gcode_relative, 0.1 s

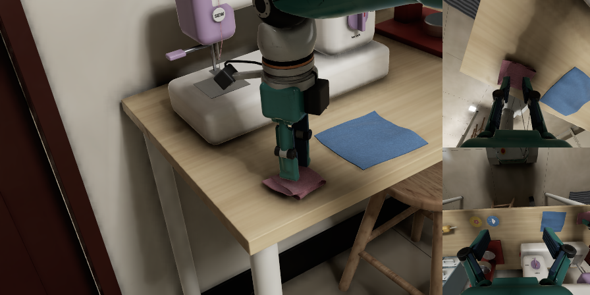R 550 24 989, 0 0 -100, 0 100 0, 96. L 637 365 790, 0 0 -100, 50 -87 0, 24. Camera 134 689 1214, 77 -33 -54, -47 -87 -13

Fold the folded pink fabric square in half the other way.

T2 G91 G1 X0.2 Y0.0 Z-5.1
